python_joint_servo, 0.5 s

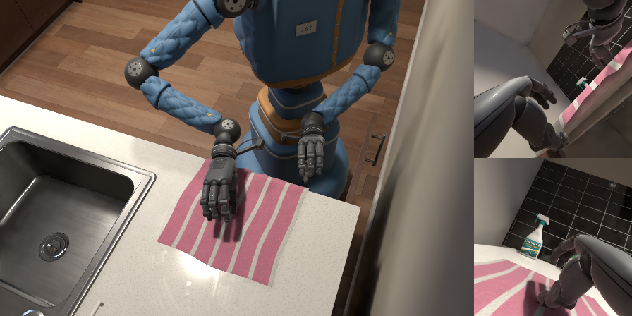R joints 14 68 -32 117 -31 -65 114, 552 -473 952, 74 -24 -63, 47 -48 74, 58, tips 17 10 124, 27 84 125, 6 83 124, -16 84 121. L joints 41 -11 -84 61 -92 -55 117, 511 -234 900, 86 -43 -26, -19 20 -96, 57, tips 17 -10 124, 27 -83 124, 6 -84 125, -16 -84 121. Torso joints 343. Camera 990 -549 1817, -55 15 -82, 38 92 -8
right.servo_j([0.246, 1.195, -0.567, 2.037, -0.540, -1.142, 1.982])
right.gripper.move(0.058)
right.move_thumb(0.017, 0.010, 0.124)
right.move_index(0.027, 0.084, 0.125)
right.move_middle(0.006, 0.083, 0.124)
right.move_ring(-0.016, 0.084, 0.121)
left.servo_j([0.717, -0.198, -1.464, 1.064, -1.607, -0.968, 2.038])
left.gripper.move(0.057)
left.move_thumb(0.017, -0.010, 0.124)
left.move_index(0.027, -0.083, 0.124)
left.move_middle(0.006, -0.084, 0.125)
left.move_ring(-0.016, -0.084, 0.121)
torso.move(0.343)

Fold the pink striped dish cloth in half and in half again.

right.servo_j([0.191, 1.252, -0.542, 2.139, -0.548, -1.218, 1.991])
right.gripper.move(0.060)
right.move_thumb(0.015, 0.008, 0.124)
right.move_middle(0.006, 0.083, 0.125)
left.servo_j([0.717, -0.197, -1.463, 1.067, -1.607, -0.969, 2.036])
left.move_middle(0.006, -0.083, 0.125)
